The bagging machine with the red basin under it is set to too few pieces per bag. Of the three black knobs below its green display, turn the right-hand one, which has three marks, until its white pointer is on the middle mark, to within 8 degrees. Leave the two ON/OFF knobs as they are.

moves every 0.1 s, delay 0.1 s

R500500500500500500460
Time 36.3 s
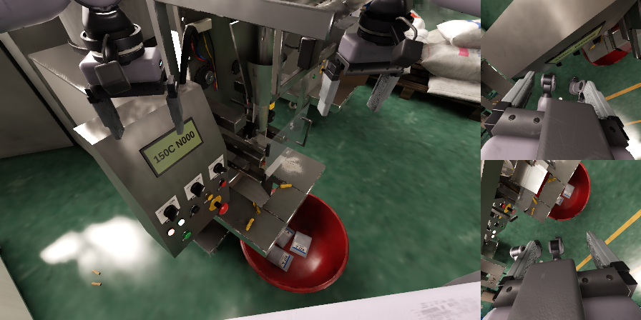C548 R552564340500600500599500513094e604520292 L458564323500600501599500514094e401519279

R499503498502498499460
R498507494505496498460
R496513490508492496500
R494517488511489495462
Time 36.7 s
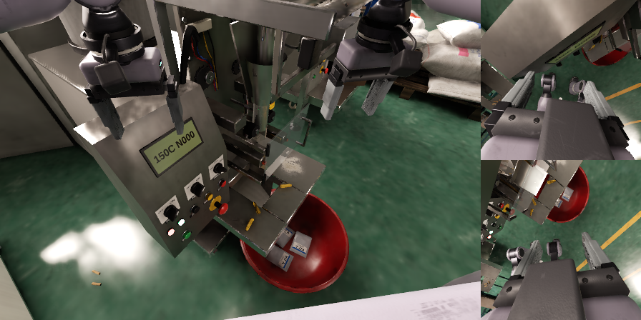C548 R551566339502600505599497516062e605520292 L458564323500600501599500514094e401519279

R492519487512488494500
R490519487513488494500
R488519489513487494500
R487519490513487495500
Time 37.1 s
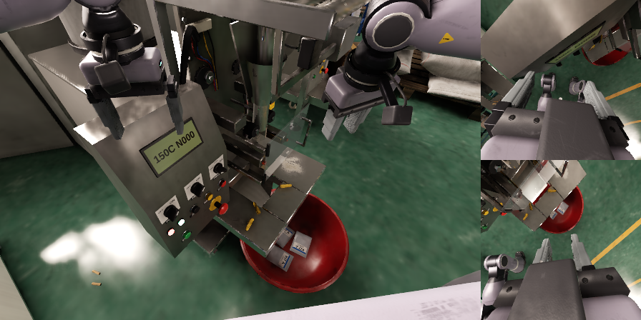C548 R547574334508597524593484532039e608522290 L458564323500600501599500514094e401519279

R485519491513487495500
R483519491513488494500
R482518493513488494500
R480518494513487494500
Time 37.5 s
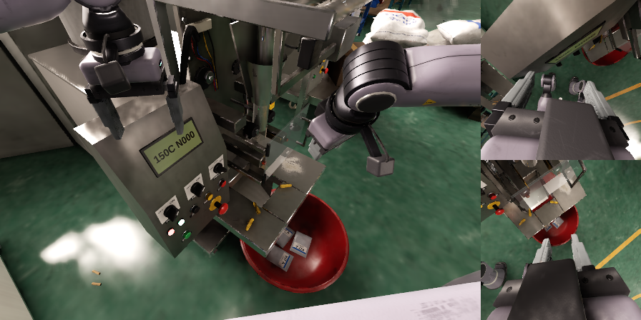C548 R541582330510589544585469544039e607525292 L458564323500600501599500514094e401519279

R479518495513487494500
R477518496513487494500
R476518497513488494500
R474518498513488494500
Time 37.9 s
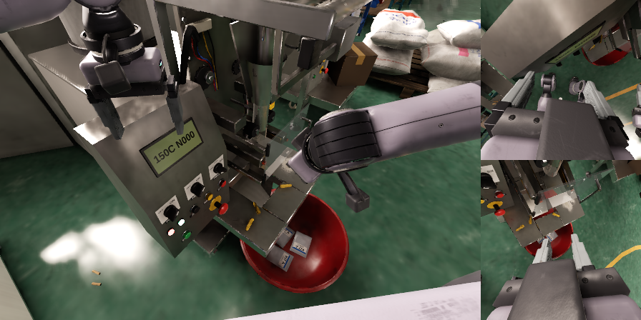C548 R532590328507578562572453551039e599528297 L458564323500600501599500514094e401519279

R472518499513487494500
R471518500513487494500
R469518501513487494500
R467517502514487495500
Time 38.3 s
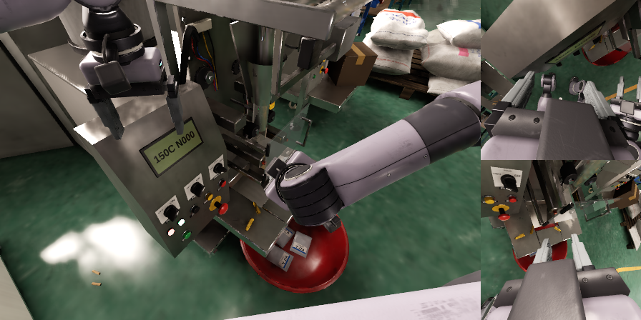C548 R520597328501565576558437552039e585533304 L458564323500600501599500514094e401519279

R465517503514487495500
R464517503513488494500e457514506
R463518504513488494500e448502504
R462517505513487494500e436491499
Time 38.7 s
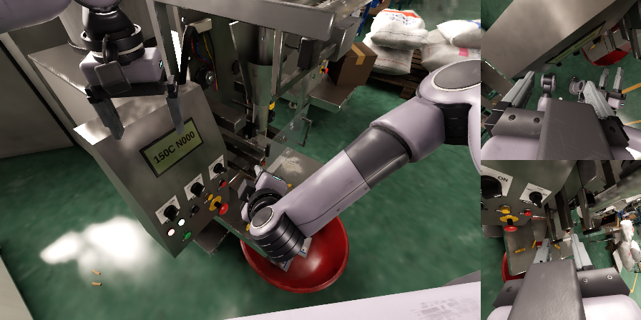C548 R505605329491549587543423548039e568540308 L458564323500600501599500514094e401519279

R465514505511489494500e439486495
R472510504509491496500e454492493
R484507503505495498500e473498494
R493504501502498499500e488500497
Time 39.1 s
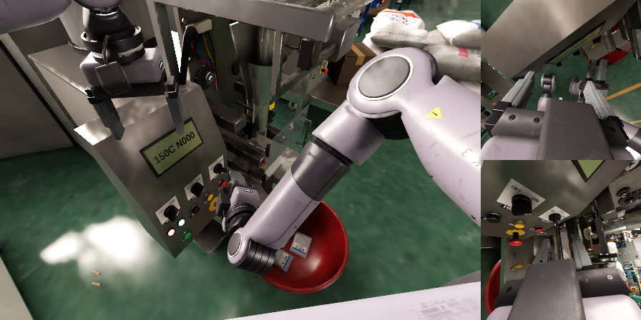C548 R492610331481536591531414540039e545537306 L458564323500600501599500514094e401519279

hold
hold
R500501501499500500488
R498505508
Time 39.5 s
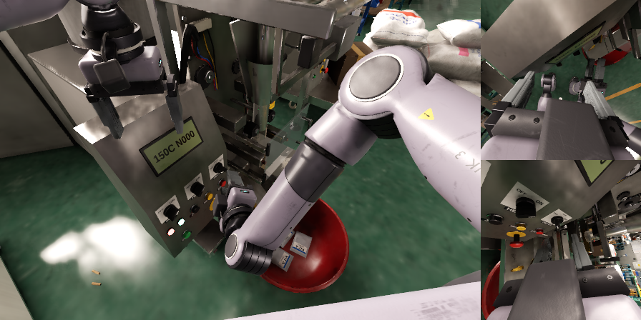C548 R491610331480535592530413540039e541536305 L458564323500600501599500514094e401519279

R495508516500501500500
R494511521
R493512522499501500500
R494510522499501500500
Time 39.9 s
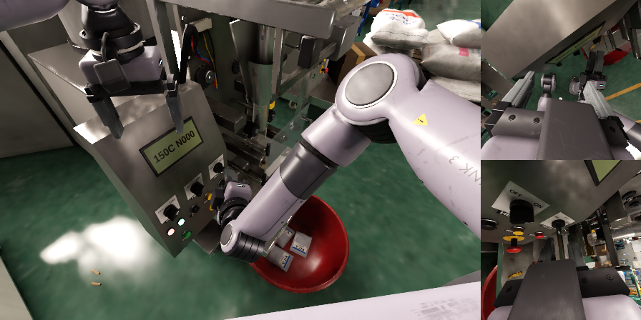C548 R489614338481535592530413540027e541538305 L458564323500600501599500514094e401519279

R495509520
R497507515
R498504510
R499502505
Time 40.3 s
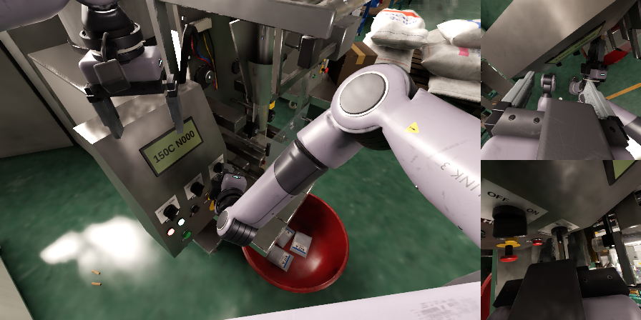C548 R487617345482536592531414540027e540540305 L458564323500600501599500514094e401519279

R499501502
hold
R500500500500500500473
hold
hold
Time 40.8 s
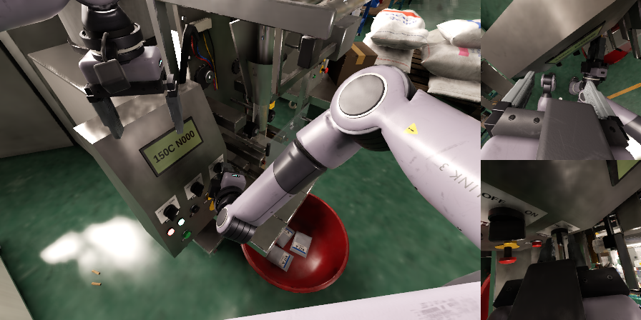C548 R487617346482536591531414540027e540541305 L458564323500600501599500514094e401519279

hold
hold
hold
R500500500499500500500
R500500500495500504500
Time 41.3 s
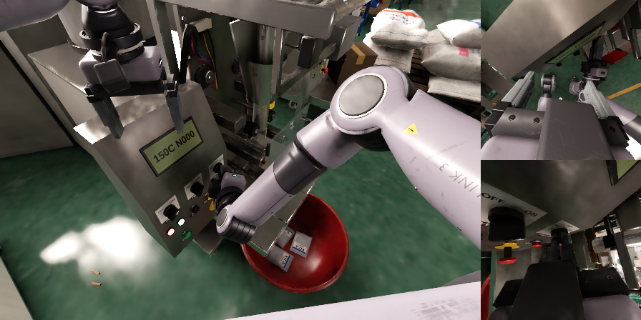C548 R487617346482536592531414540009e540541305 L458564323500600501599500514094e401519279

R500501499490500508500
R500501499486500511500
R499501499485500512500
R499501499484500512500
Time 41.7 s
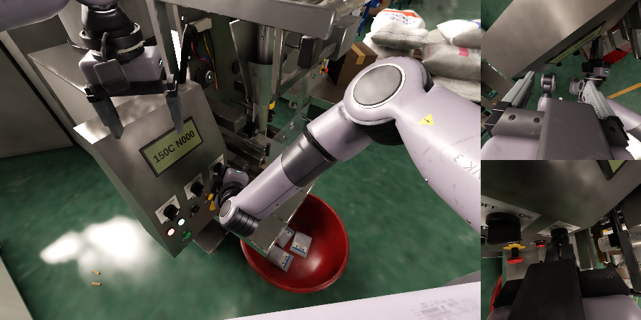C548 R487618346478545587539423550009e545538306 L458564323500600501599500514094e401519279

R499501499484500513500
R499500498484500513500
R499500498484500513500e532505502
R498500498485500512500e537515500 Le500499500
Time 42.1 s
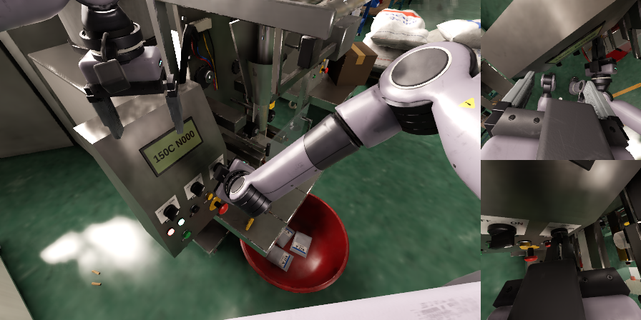C548 R486618346469559574551445566009e556535308 L458564323500600501599500514094e401519279

R498500498485500513500
R498500498485500513500e526509498
R498499498485500513500e525510497
R498499498485500513500
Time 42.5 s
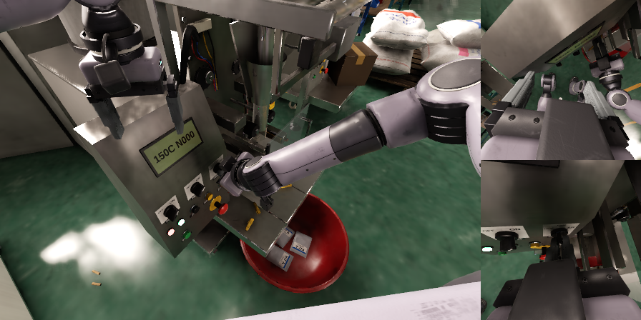C548 R486618345458568559559471576009e568539308 L458564323500600501599500514094e401519279

R498499498485500513500
R498499499489500510500
R499498499494500507500
hold
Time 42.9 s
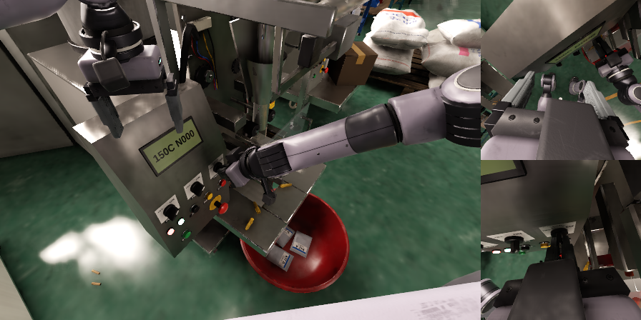C548 R486618345446572544561497579009e575540307 L458563323500600501599500514094e401519279

hold
R499498499501500501500
hold
hold
R500500500500500500500
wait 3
R500500500500500500519
hold
hold
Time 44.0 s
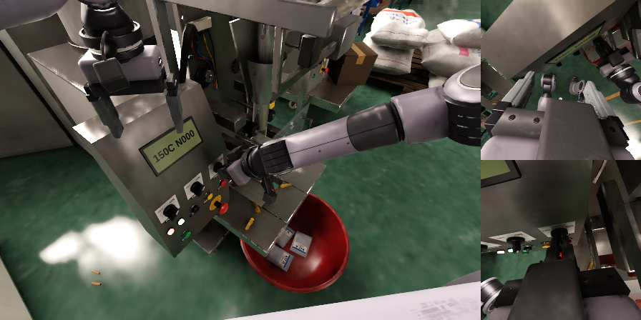C548 R486618345444572542561501579009e575540307 L458563323500600501599500514094e401519279

hold
hold
hold
R501500500500500500512
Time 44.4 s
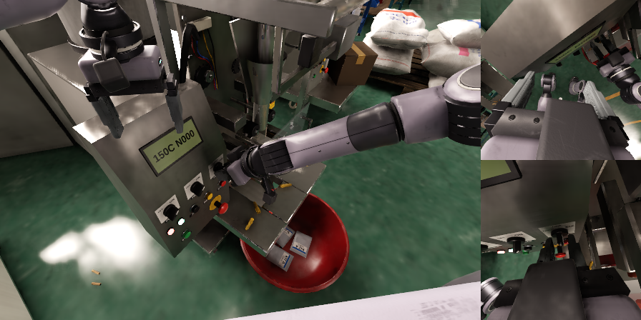C548 R486618345444572542561501579028e575540307 L458563323500600501599500514094e401519279

R504495496501500500500
R508489491501500501518e518503496
R515484484e527501493
R521483477500500500518e530497491
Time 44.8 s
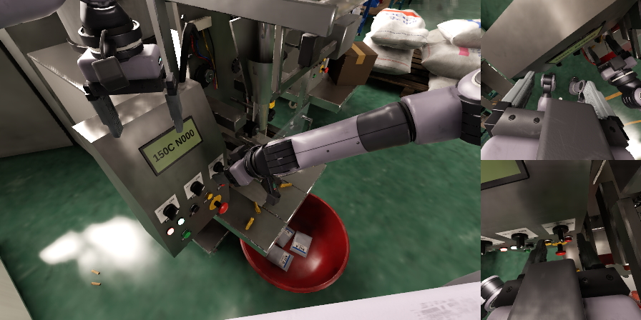C548 R489614341444571543561501579058e582539305 L458563323500600501599500514094e401518279

R524483469
R525489464500500500518
R522493467
R517497473
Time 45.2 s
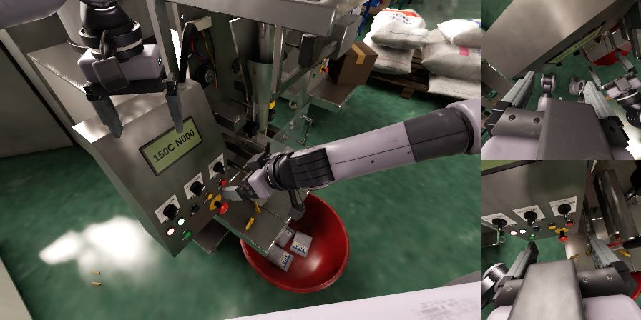C548 R498609329444571543561500579094e592539301 L458563323500600501599500514094e401519279

R509500484
hold
R500500499
hold
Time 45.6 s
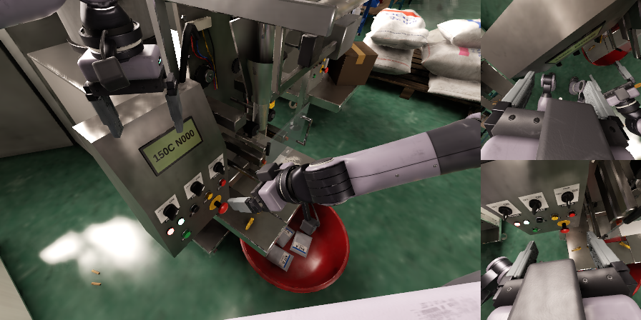C548 R502609324444571543561500579094e598540298 L458563323500600501599500514094e401519279

hold
hold
hold
hold
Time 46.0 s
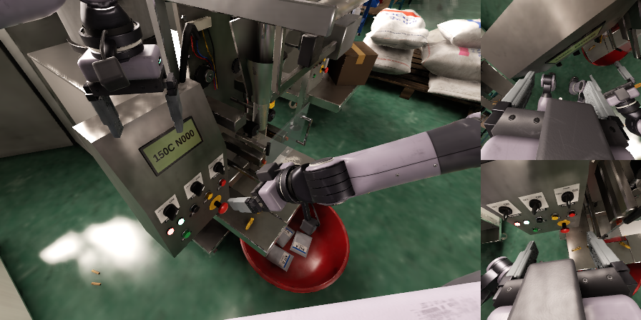C548 R502609324444571543561501579094e598540298 L458563323500600501599500514094e401519279

hold
hold
